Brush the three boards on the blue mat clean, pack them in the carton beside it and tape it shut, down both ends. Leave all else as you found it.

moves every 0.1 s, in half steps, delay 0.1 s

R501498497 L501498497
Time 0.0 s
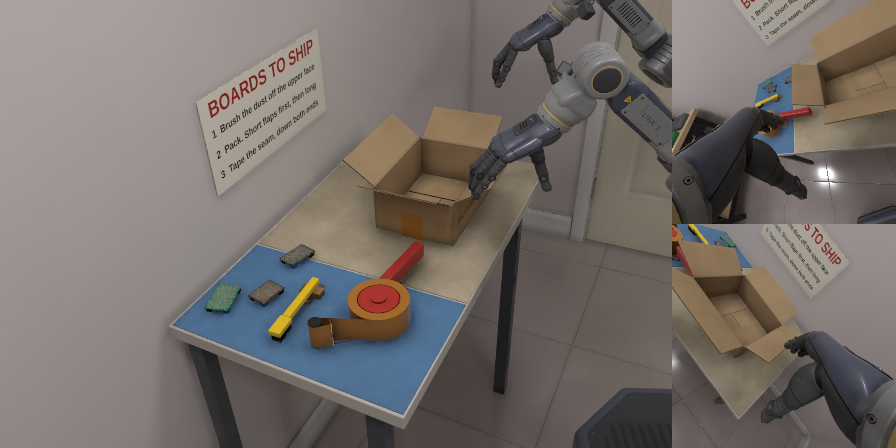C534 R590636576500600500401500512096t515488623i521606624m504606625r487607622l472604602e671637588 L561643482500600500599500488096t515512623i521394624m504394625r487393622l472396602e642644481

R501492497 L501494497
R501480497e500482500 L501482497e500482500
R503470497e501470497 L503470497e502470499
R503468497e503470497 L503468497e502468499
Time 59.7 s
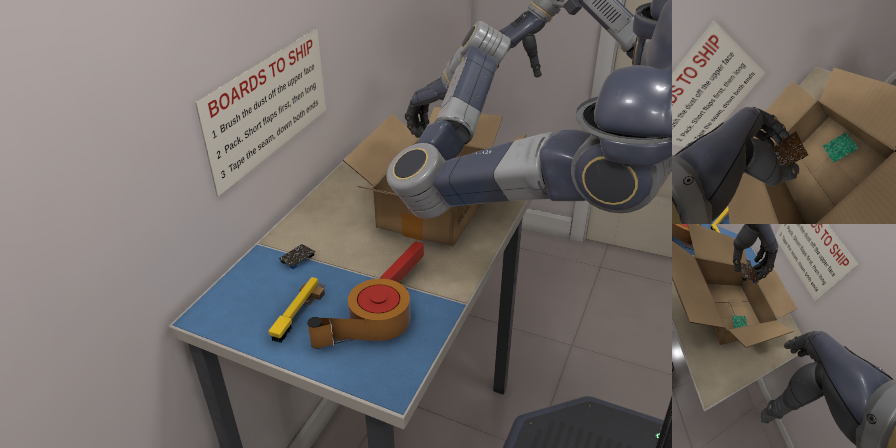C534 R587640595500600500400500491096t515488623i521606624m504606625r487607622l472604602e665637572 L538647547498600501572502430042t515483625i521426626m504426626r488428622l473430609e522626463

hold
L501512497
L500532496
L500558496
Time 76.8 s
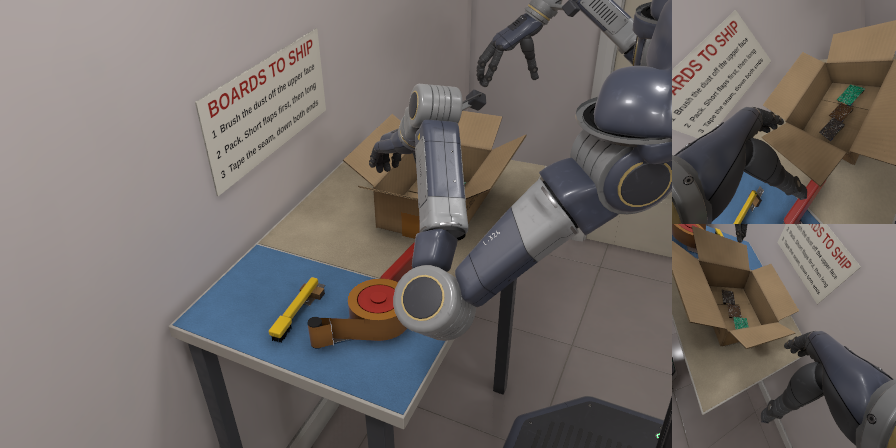C534 R585642595498600497401498487096t515488623i521606624m504606625r487607622l472604602e664638572 L519648502504599511544508411096t515512623i521394624m504394626r488393622l472395602e520644412

R473548508488478509500 L469518418507526497500e561536428
R481554505490482508500 L475530433507520497500e560534450
R491558504491488505500 L487546460506512498500e556536473
R496556501495492504500 L496554484504504499500
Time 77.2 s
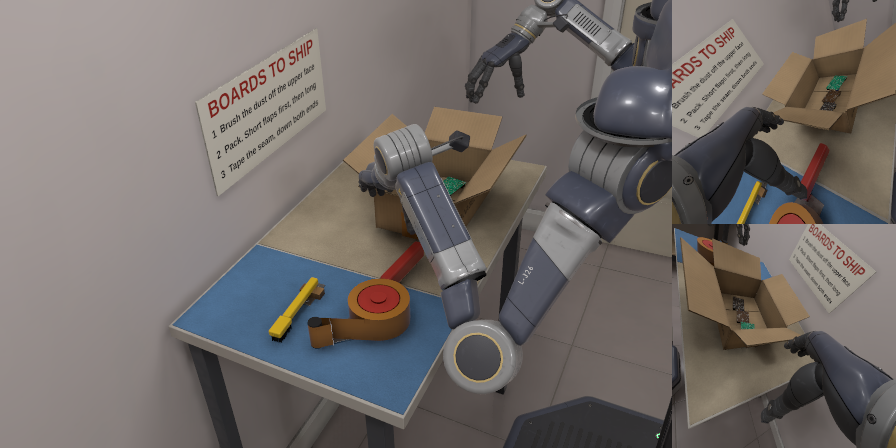C534 R579654596493599487404490473096t515488623i521606624m504606625r487607622l472604602e659643571 L513654486509598517528513405096t515512623i521394624m504394626r488393622l472395602e534653396

R500546500499494503500 L499548498
R499534498499496503500 L503536501502500499500
R494512489 L509514512
R486492475502500499500 L515494524
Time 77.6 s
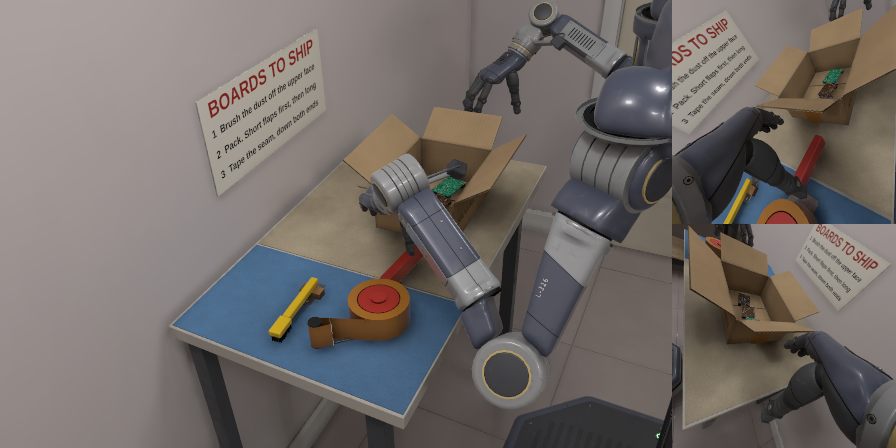C534 R579663596492598484406487469096t515488623i521606624m504606625r487607622l472604602e657647568 L513663486510598518528515405096t515512623i521394624m504394626r488393622l472395602e544660395

R480476463504496499500 L522476537496500501500
R474468454506494498500 L527466543494500502500
R472464453506490500500e489484517 L531462548495500504500
R470464454506486500500 L532464550495500504500
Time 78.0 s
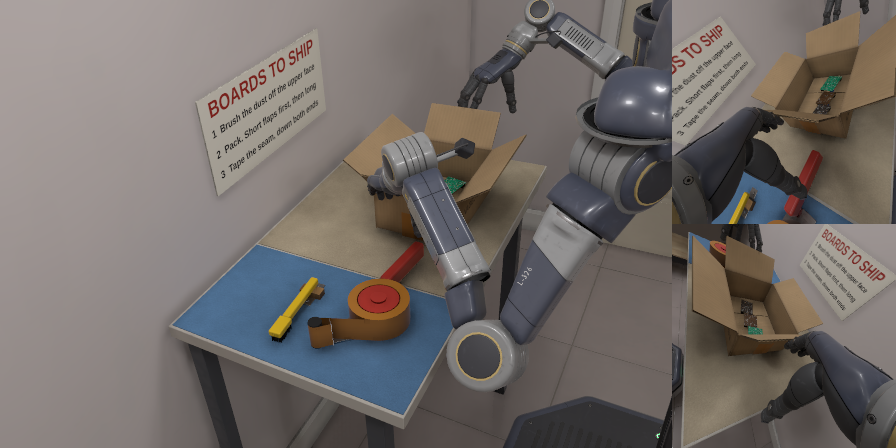C534 R574658588493599488407489466096t515488623i521605624m504606625r487607622l472604602e656648569 L517658494509598515528513405096t515512623i521395624m504394626r488393622l472395602e536657399

R467470451506482498500 L531472555493500505500
R464480449506478498500 L530482557493500505500e448460556
R463494448508478499500i501503499 L528496558491500505500i501497499
R465506447510478498500i501505498 L526508559491502505500
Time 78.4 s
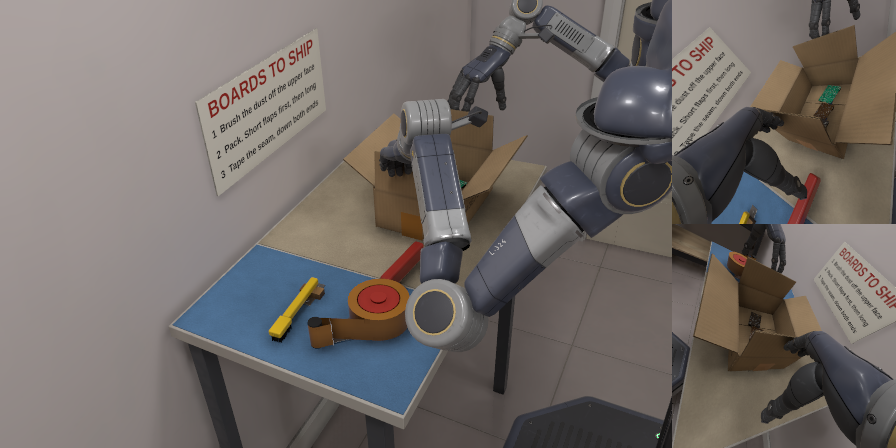C534 R566653578496600492412493452096t515488623i520602625m504606625r487607622l472604602e651644573 L524653507505599510527508404096t515512623i520397625m504394626r488393622l472395602e524649410

R468522450507478497500 L521524556491502505500
R471536456507476497500i502505498 L513536553491500505500i502495498
R477548466507476497500i502506498e478506500 L502546544491500505500
R483554477506476498500i503507498e484506497 L492552535493500505500i502495498
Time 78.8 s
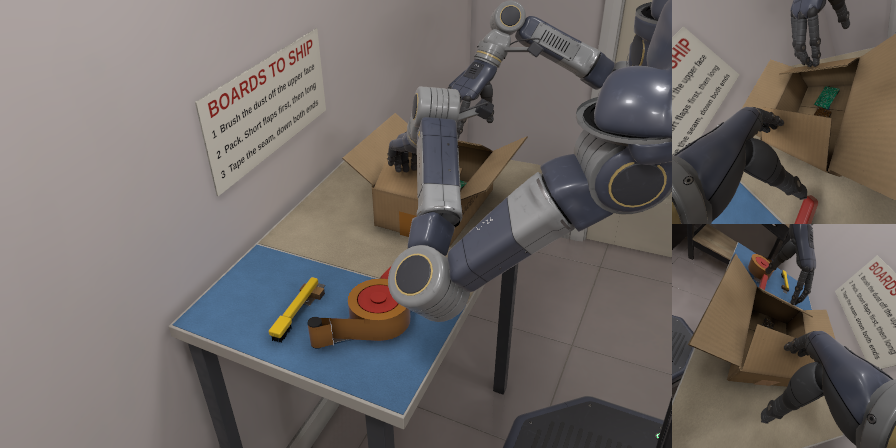C534 R559658568499600498422498438096t515488623i521603625m503605625r487607622l472604602e644644574 L527659519502600502527502404096t515512623i521395624m504394626r488393622l472395602e520645423

R493548486504482499500i500503499 L488548524
R497538493502488499500i499499500m501502500 L488538513i500500501
R499522498m501502500 L493522503i499502501
L497510499i499503501
